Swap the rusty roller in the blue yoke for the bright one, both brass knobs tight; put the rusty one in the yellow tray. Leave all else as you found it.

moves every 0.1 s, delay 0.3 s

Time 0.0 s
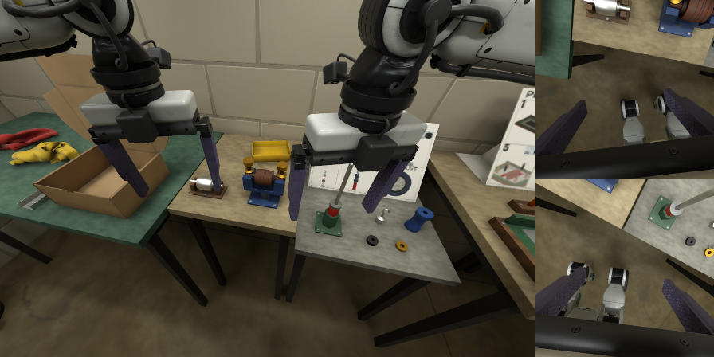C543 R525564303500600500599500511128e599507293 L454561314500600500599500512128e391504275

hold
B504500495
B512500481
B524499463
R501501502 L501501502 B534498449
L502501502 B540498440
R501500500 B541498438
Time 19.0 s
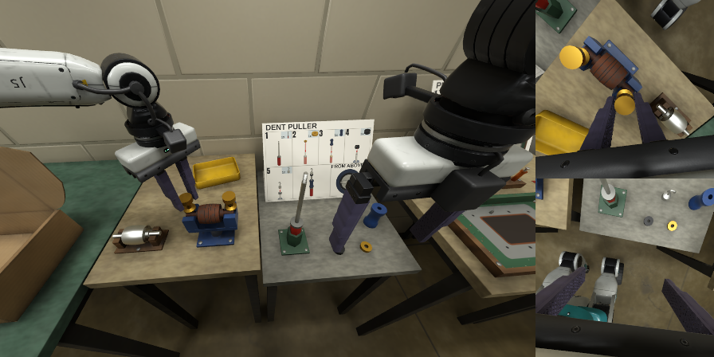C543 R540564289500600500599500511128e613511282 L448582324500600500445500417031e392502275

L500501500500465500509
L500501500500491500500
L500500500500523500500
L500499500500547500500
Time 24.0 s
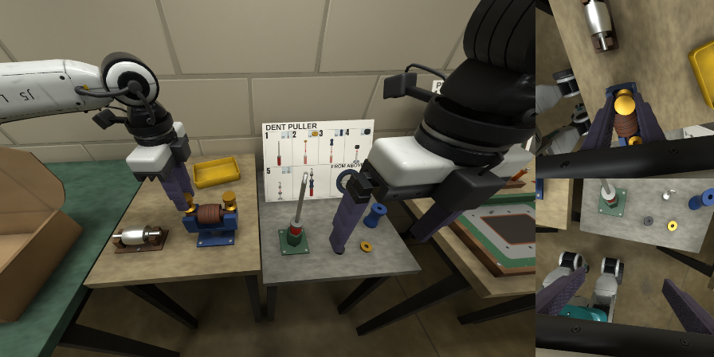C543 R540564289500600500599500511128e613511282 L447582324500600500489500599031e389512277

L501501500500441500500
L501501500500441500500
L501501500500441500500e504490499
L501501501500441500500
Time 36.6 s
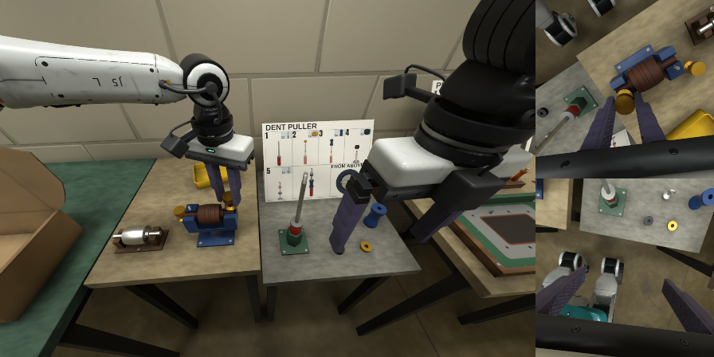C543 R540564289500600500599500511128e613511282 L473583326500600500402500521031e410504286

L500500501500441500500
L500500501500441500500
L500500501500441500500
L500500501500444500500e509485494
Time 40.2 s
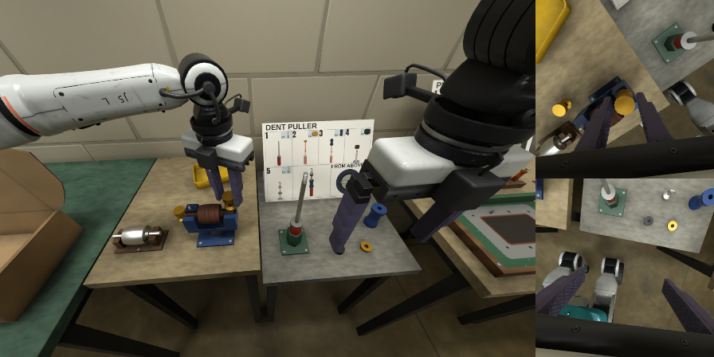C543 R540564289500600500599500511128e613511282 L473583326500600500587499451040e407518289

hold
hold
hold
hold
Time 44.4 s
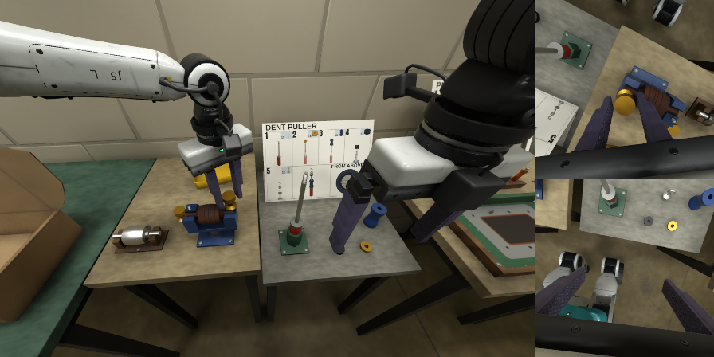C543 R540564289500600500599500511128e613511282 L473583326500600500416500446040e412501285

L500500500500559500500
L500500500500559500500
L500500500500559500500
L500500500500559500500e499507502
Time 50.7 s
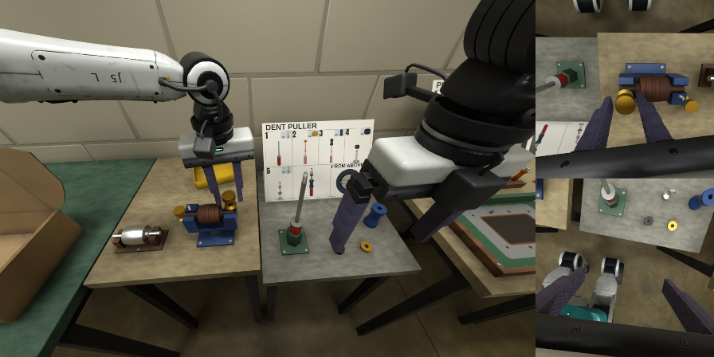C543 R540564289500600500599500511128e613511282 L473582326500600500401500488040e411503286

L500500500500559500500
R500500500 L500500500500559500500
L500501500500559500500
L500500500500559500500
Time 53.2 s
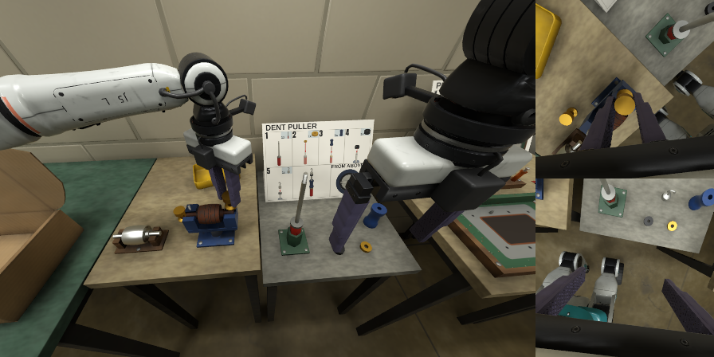C543 R540564289500600500599500511128e613511282 L473583326500600500589500455031e407518289

L500500500500441500500
L500500500500441500500
L500500500500441500500
L500500500500441500500e502491498
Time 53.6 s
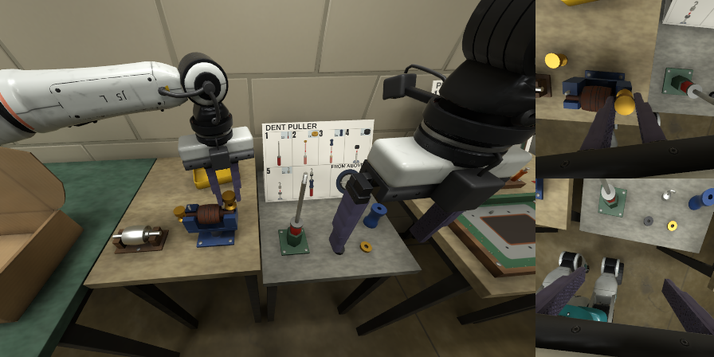C543 R540564289500600500599500511128e613511282 L473583326500600500591500541031e407516289

L500500500500441500500
L500500500500441500500
L500500500500441500500
L500500500500440500500e503490498
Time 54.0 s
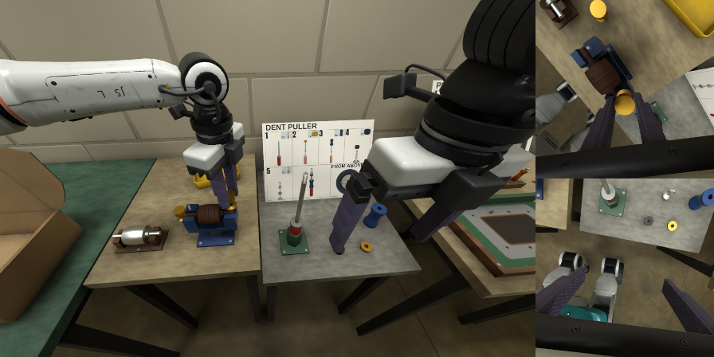C543 R540564289500600500599500511128e613511282 L473582326500600500526500597031e408512288

L500500501500440500500
L500501501500441500500
L500501501500441500500
L500501501500441500500e504488497
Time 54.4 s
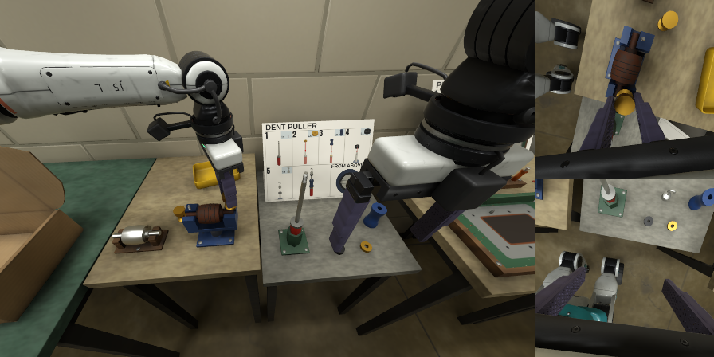C543 R540563289500600500599500511128e613511282 L473582326500600500441500581031e409509287

L500501501500441500500
L500501501500441500500
L500501501501441500500
L500501501501441500500
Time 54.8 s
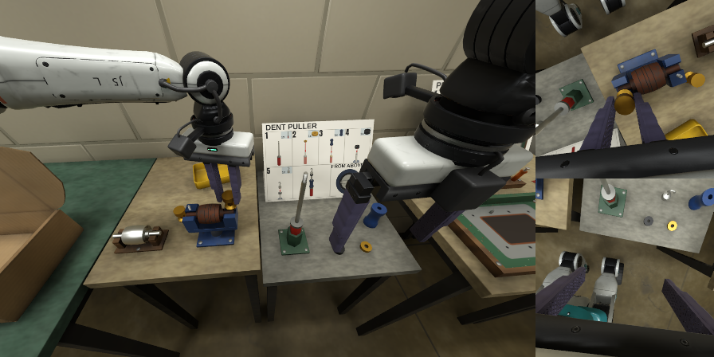C543 R540564289500600500599500511128e613511282 L473582326500600500400500505031e410505286

L500501501500441500500
L500501501500441500500e507486495
L500501500501441500500
L500501500501445500510
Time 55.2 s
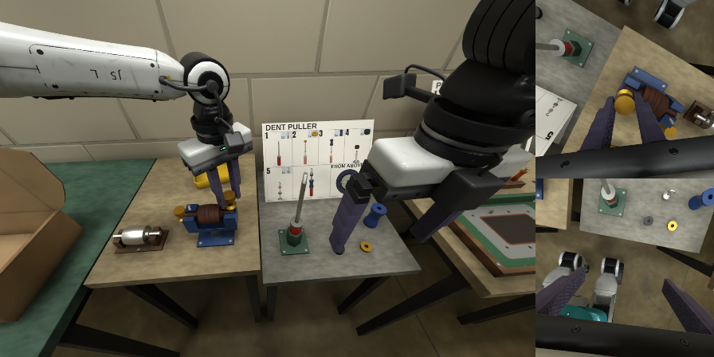C543 R540564289500600500599500511128e613511282 L473582326500600500433500426031e412500285

L500501500500465500509
L500501500500491500500
L500501500501521500500
L500500501500544500500
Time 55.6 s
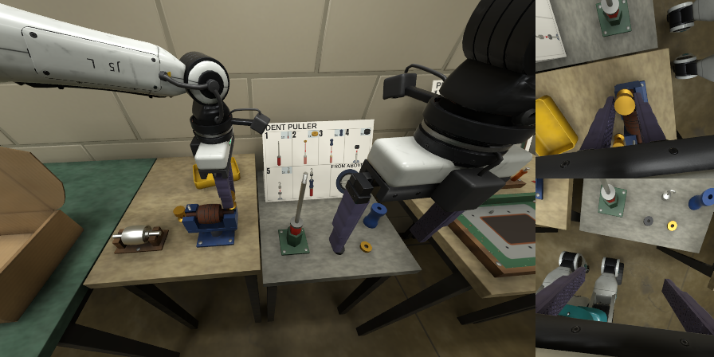C543 R540564289500600500599500511128e613511282 L473582326500600500504500400031e415494283

L500500500500555500500
L500500500500558500500
L500500500500559500500
L500499500500559500500e496509503
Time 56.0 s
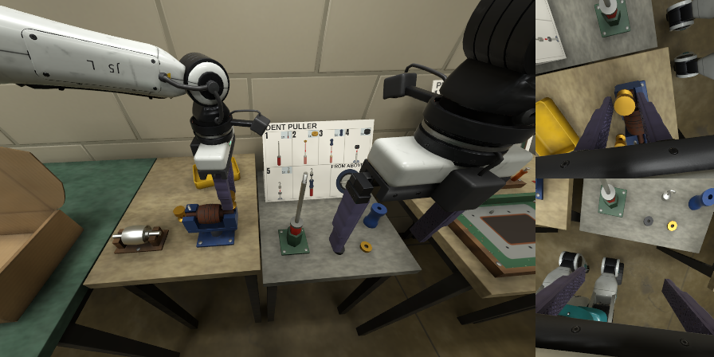C543 R540564289500600500599500511128e613511282 L473583326500600500491500400040e414496283

L500500500501559500500
L500500500501559500500
L500500500500559500500
L500500500500559500500
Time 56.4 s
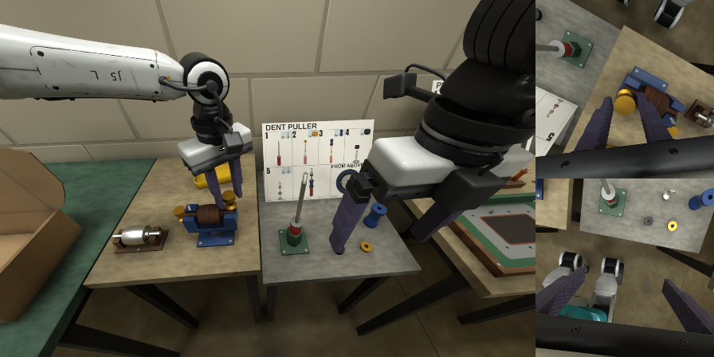C543 R540564289500600500599500511128e613511282 L473583326500600500424500435040e411501285

L500500500500559500500
L500500500500559500500e499507502
L500500500500557500500
L500500500500551500478
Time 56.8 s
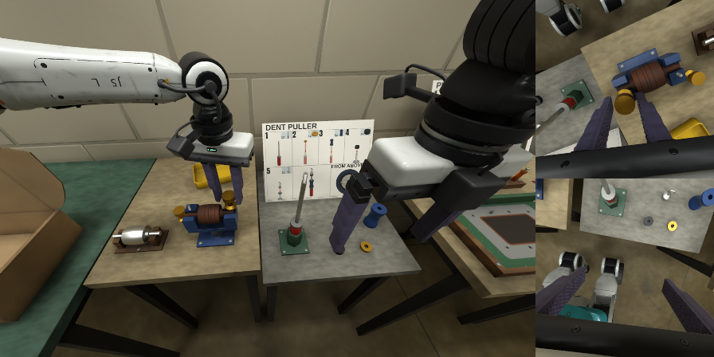C543 R540564289500600500599500511128e613511281 L473582326500600500404500529040e409506286

L500500500500532500500
hold
hold
hold
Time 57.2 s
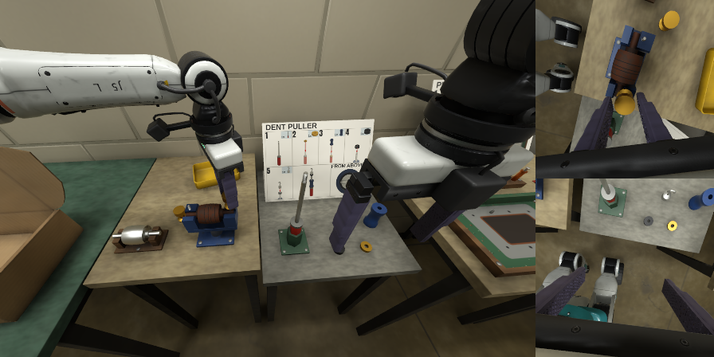C543 R540563289500600500599500511128e613511281 L473582326500600500457500590040e408510287

hold
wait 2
L500500500500480500500
L500500500500459500500
L500500500500448500500
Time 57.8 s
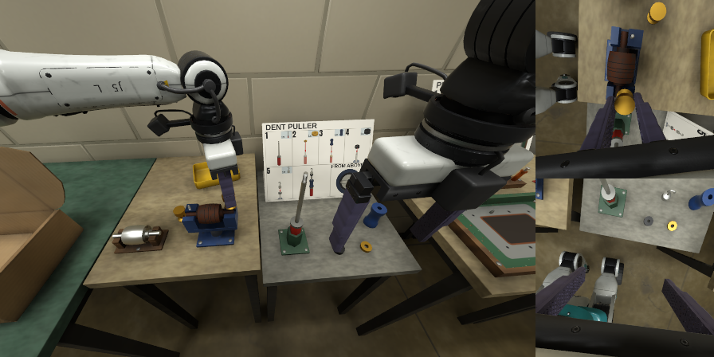C543 R540563289500600500599500511128e613511282 L473582326500600500467500594031e408510287

L500501500500443500500e504489498
L500501500500441500500
L500501500500441500500
L500501500500441500500
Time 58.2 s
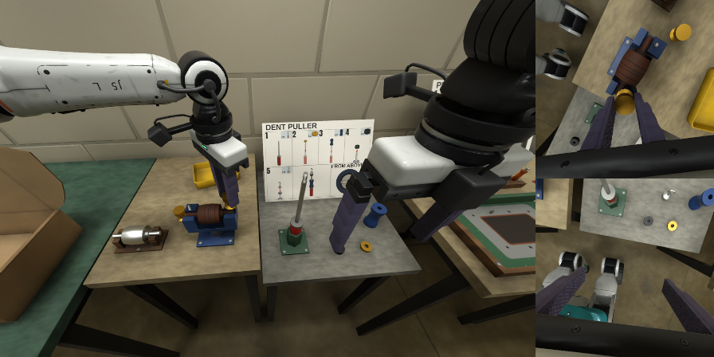C543 R540564289500600500599500511128e613511282 L473582326500600500425500566031e409508287

L500501500500441500500
L500501500500441500500e506487496
L500501500500441500500
L500501500500441500500
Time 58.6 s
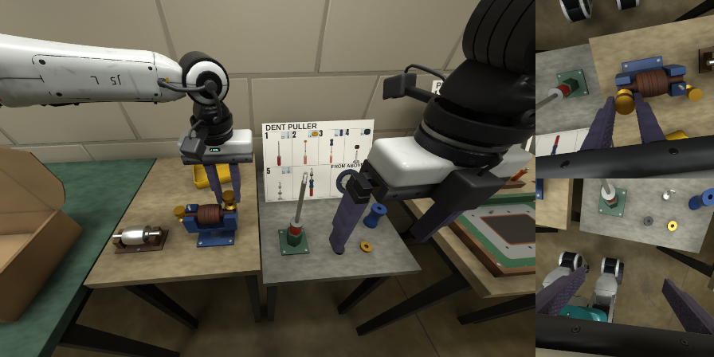C543 R540564289500600500599500511128e613511282 L473582326500600500401500484031e410504286

L500501500500442500500
L500500500500445500500
L501500500500452500500
L501498500500471500500
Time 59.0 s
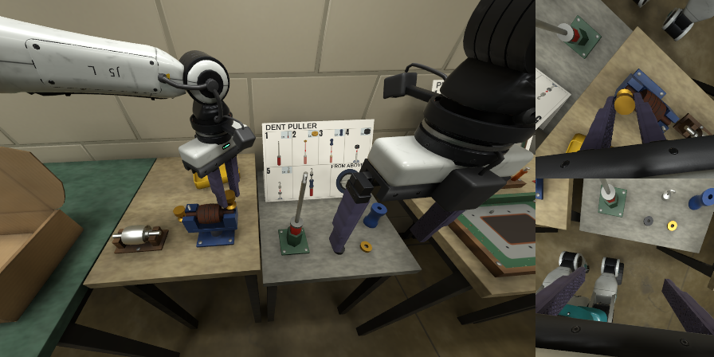C543 R540564289500600500599500511128e613511282 L473582326500600500450500413031e413498284

L500496500
hold
hold
hold
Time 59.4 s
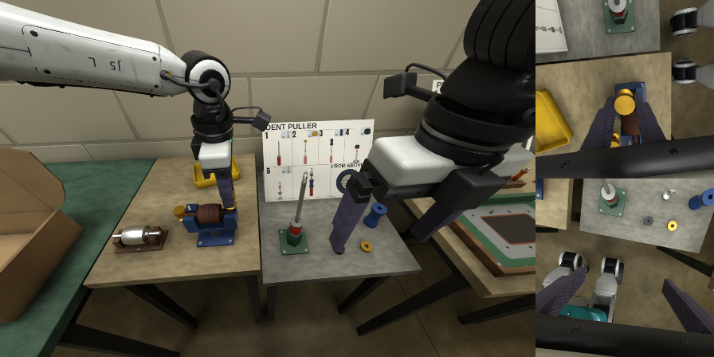C543 R540564289500600500599500511128e613511282 L473582326499600500515500401031e415494283

L500488501
L498478503
L491480514500499500500
L482491527500498500500
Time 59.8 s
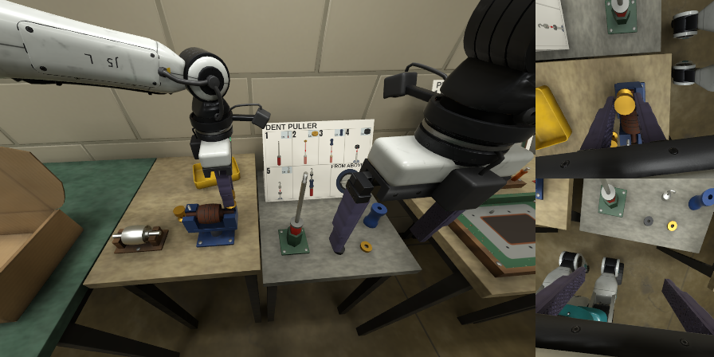C543 R540563289500600500599500511128e613511282 L473581326500600500515500401031e415494282

L476510537500497500500
L474527540500496500500
L479542533501495500500
L484550524501495500500
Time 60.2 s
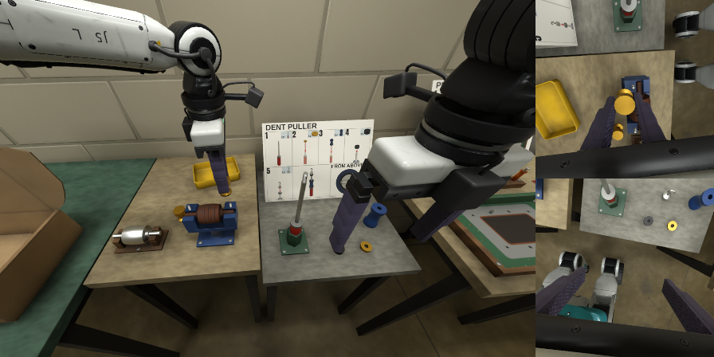C543 R540563289500600500599500511128e613511282 L469574332500600500517500401031e414494282

L491549514501496501500e504523510
L495544507501496501500e505518508
L499533503501496500500
L500523501
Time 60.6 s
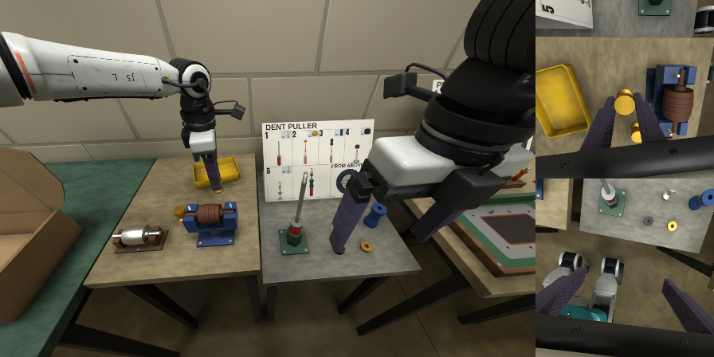C543 R540563289500600500599500511128e613511281 L460590346500600499524499403031e415506288

L500514500500499500500
L500509500500499500500
L500504500
L500502499500500500519
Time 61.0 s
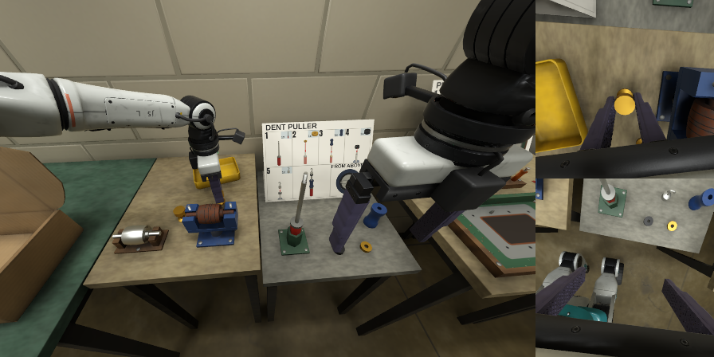C543 R540564289500600500599500511128e613511281 L459606348500600500528500404031e417513291

hold
hold
L500501500
hold
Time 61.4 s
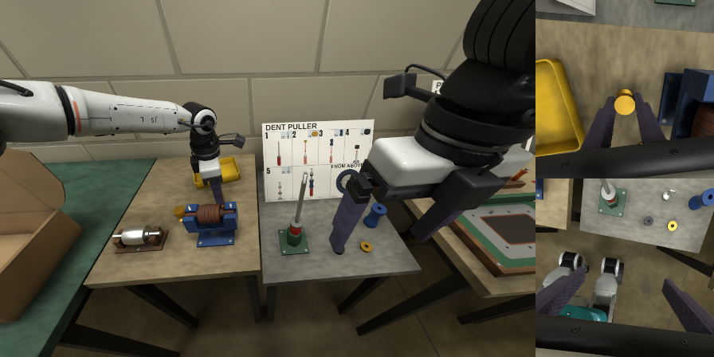C543 R540564289500600500599500511128e613511282 L459608348500600500529500404031e417514292

hold
L500488500
L500475500500500500522
L500461498500501500500
L501453495500503500500
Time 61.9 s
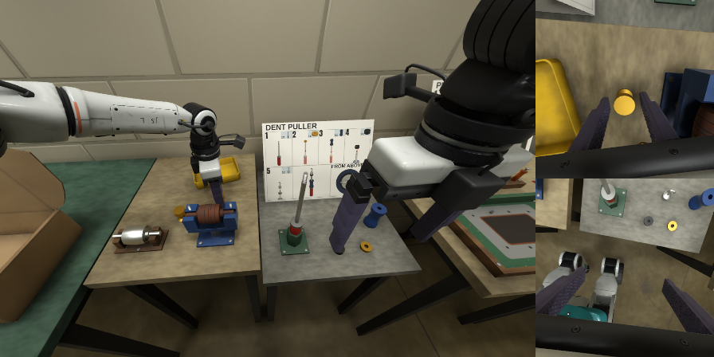C543 R540564289500600500599500511128e613511282 L458608348500600500529500404050e417514292

L501449487500505500500
L502452477500507500500
L502466466500507500500
L503482458499507500500
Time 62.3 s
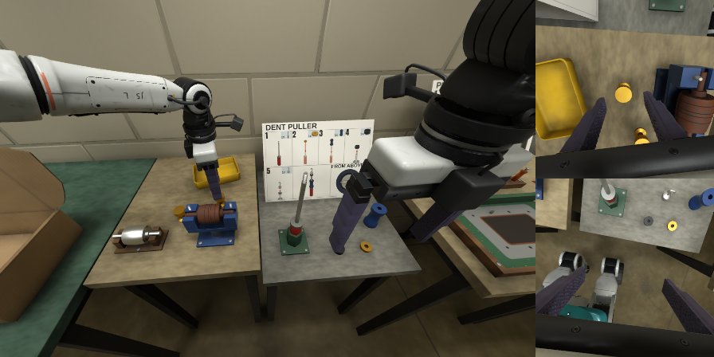C543 R540564289500600500599500511128e613511282 L458593347500600500527500404072e415506289

L503497460499508500500
L503505467499507500500
L502508476499505500500
L502507485499504500500
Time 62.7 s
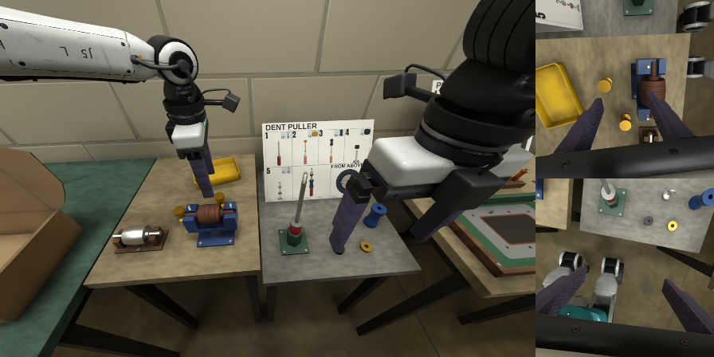C543 R540564289500600500599500511128e613511282 L460578333500600501517501401072e408495280

L501504493
L500502498
hold
hold
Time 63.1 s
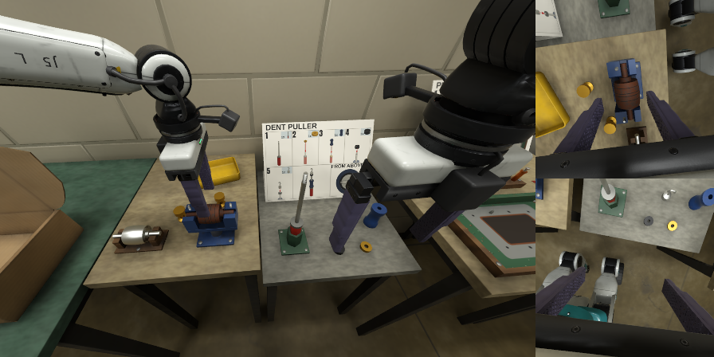C543 R540564289500600500599500511128e613511282 L461580322500600501508501400072e404494277

L500510500
L500521500
L500525500e502506505
L500523500
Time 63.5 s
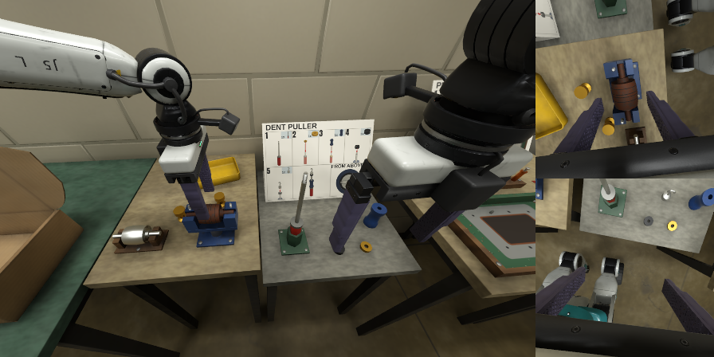C543 R540564289500600500599500511128e613511282 L460581322500600500508500400072e403494277

L500517500
L500512499
L500507499
L500502500500500500464
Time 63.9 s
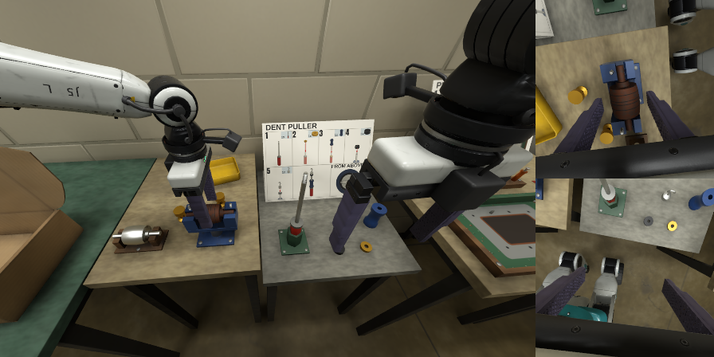C543 R540564289500600500599500511128e613511282 L461590322500600500508500400072e404497279

hold
hold
L500500500
hold
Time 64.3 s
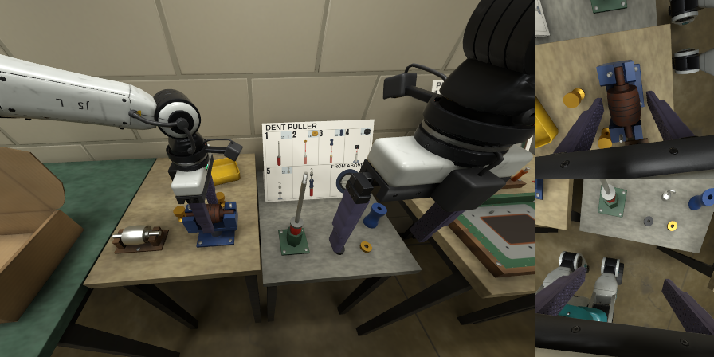C543 R540564289500600500599500511128e613511282 L460594322500600500508500400072e404498280

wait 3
L500492500
L500483500
L501471500
L501465501501500500500
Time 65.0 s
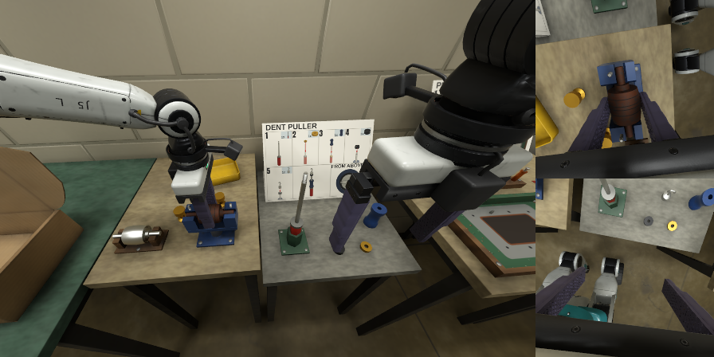C543 R540564289500600500599500511128e613511282 L460594322500600500508500400049e404498280

L499466508503498501500
L497475517505496501500
L494488532505495501500
L491499546505495502500
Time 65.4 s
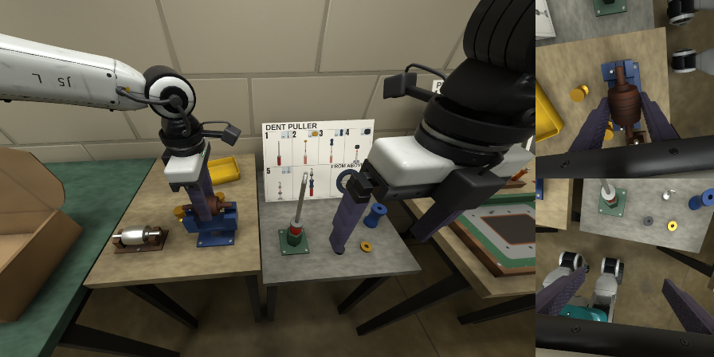C543 R540564289500600500599500511128e613511281 L460584322500600500508500400049e404494278

L489505554506495502500
L489508557507495501500
L488510558507495501500
L489511558506495502500
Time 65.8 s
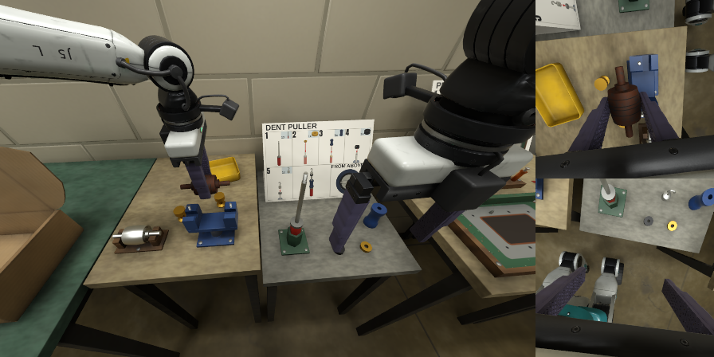C543 R540564289500600500599500511128e613511281 L458579335497600507514507401049e407494279

L489512556507495502500
L490512552507496501500
L491511543507496501500
L494510535507495501500
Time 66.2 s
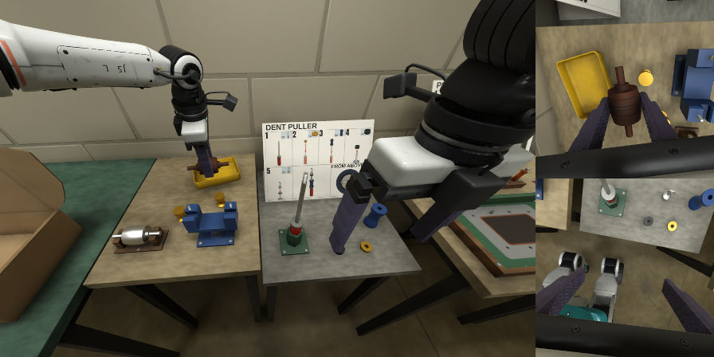C543 R540564289500600500599500511128e613511281 L453584360495599514522515404049e417504288

L496507525507495501500
L497504515507496501500
L499500507
L500498502502499500500
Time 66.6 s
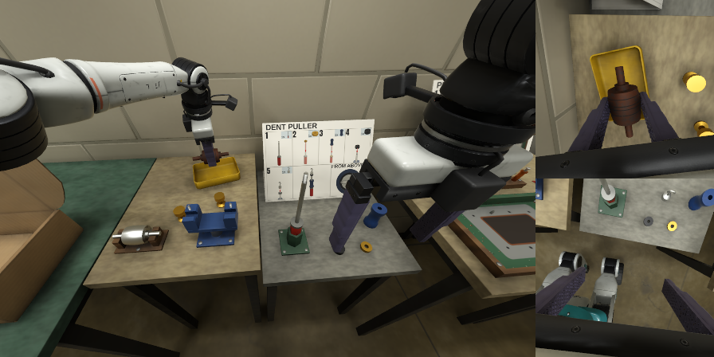C543 R540564289500600500599500511128e613511281 L449590379492597522528524407049e428516294

hold
hold
hold
hold
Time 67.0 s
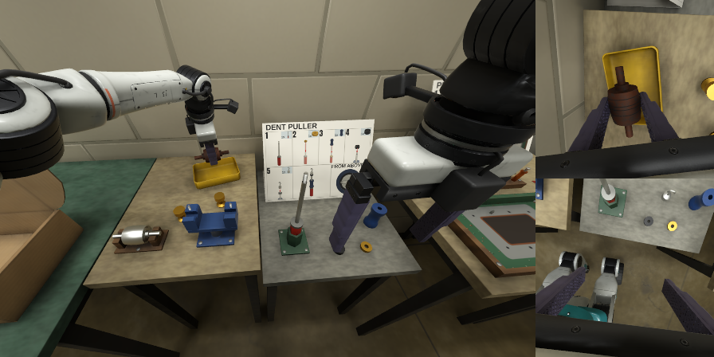C543 R540564289500600500599500511128e613511281 L449592383490596528532529410049e429517294

L500496499
L499496499
hold
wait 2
L501507500
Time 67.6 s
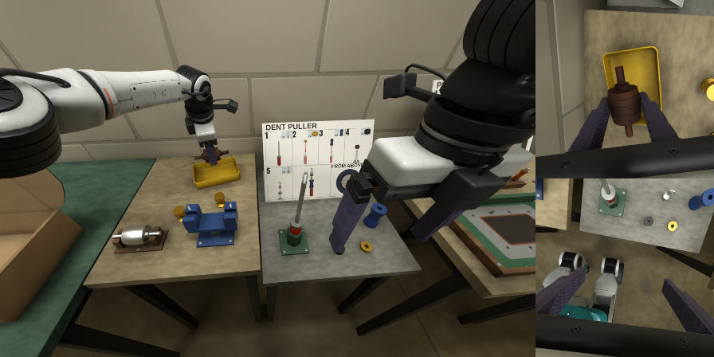C543 R540564289500600500599500511128e613511281 L448592383490596528532530410049e428517294

L501517501
L500526501
L499527501
L500523500
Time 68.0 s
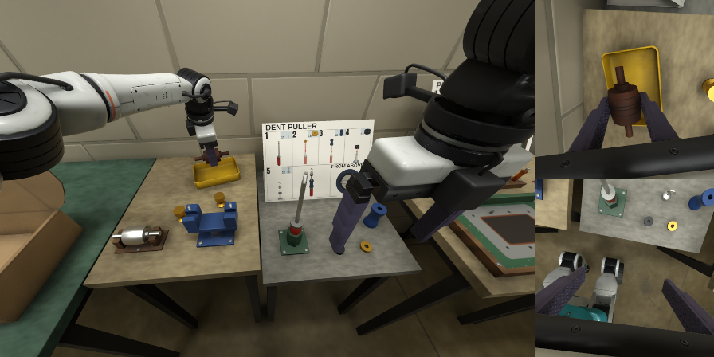C543 R540564289500600500599500511128e613511281 L448595383490596528532529410049e428518294

L501516499
L501510499
L501506499
L500501500
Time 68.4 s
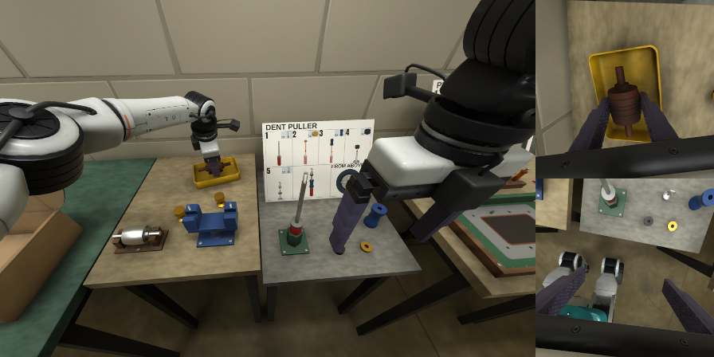C543 R540564289500600500599500511128e613511281 L448606383490596528532530410049e429525295

L500500500500500500510
L500500500500500500509
hold
hold
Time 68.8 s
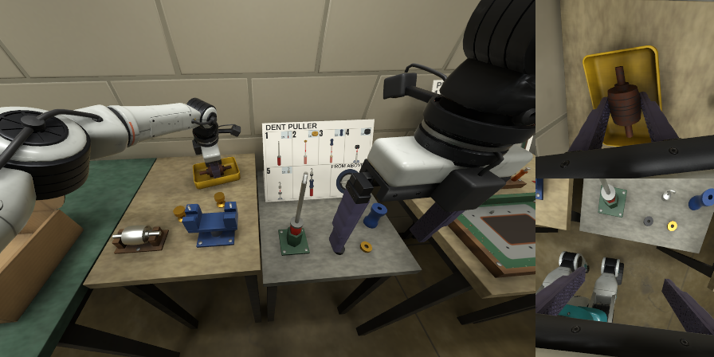C543 R540564289500600500599500511128e613511281 L448609383490596528532530410049e429527296

hold
hold
hold
hold
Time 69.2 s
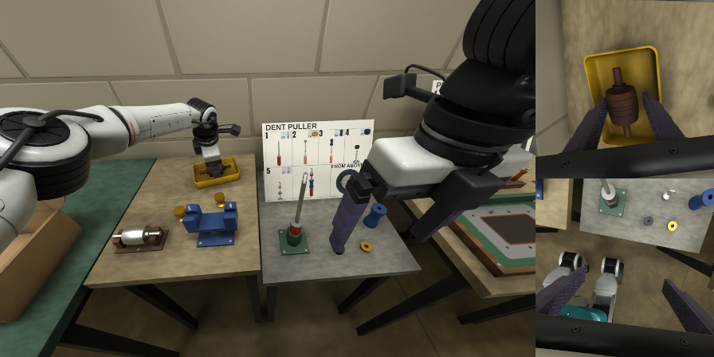C543 R540564289500600500599500511128e613511282 L448609384490595528532530410058e430527296

hold
hold
hold
L500501500
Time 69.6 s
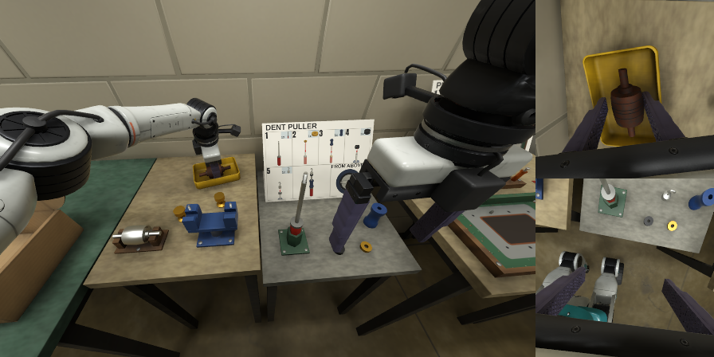C543 R540564289500600500599500511128e613511282 L448609384490596528532530410058e430527296

hold
L501501500
hold
hold
hold
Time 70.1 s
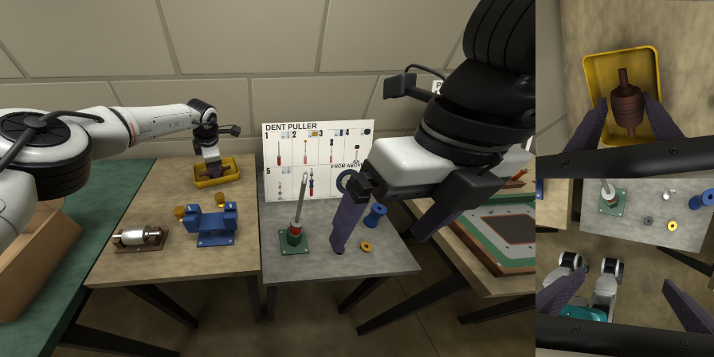C543 R540564289500600500599500511128e613511282 L448610384490596528532530410058e430528296

L501488496
L502476493
L502467491
L500468488499500500514
L492476479497502500500
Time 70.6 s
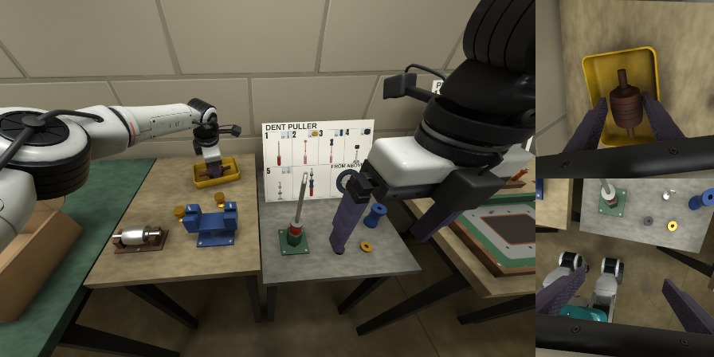C543 R540564289500600500599500511128e613511281 L449608383490596528532529410058e429526296

L483486468495504500500
L475493457494505499500
L470496449494505499500
L468498445493504499500
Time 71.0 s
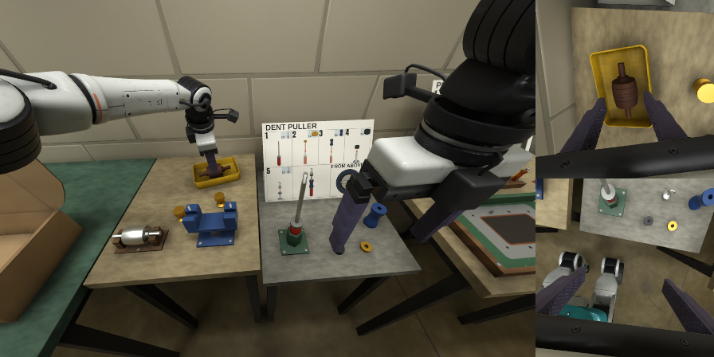C543 R540564289500600500599500511128e613511281 L448595377490596527531529409072e422515293

L468500444493504499500
L468502445493505499500
L468503445493505499500e454506465
L467504447493505499500e455514463
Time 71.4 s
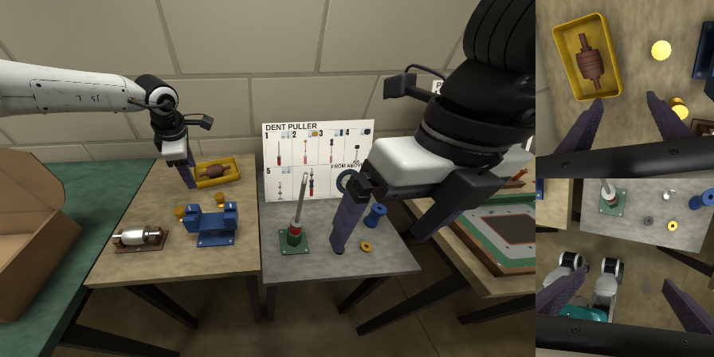C543 R540564289500600500599500511128e613511282 L436593356493598520525521405072e402505282

L468504450493505499500e462513463
L473503457493505498500e469516467
L477502465493505499500e477515473
L483503475494505499500e487510483
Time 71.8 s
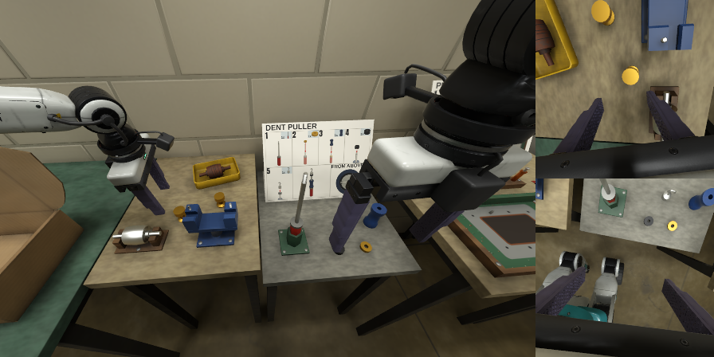C543 R540564289500600500599500511128e613511281 L422594333496599512518513402072e382506267

L490502484494504499500e493506491
L495501492496503499500e498503498
hold
hold
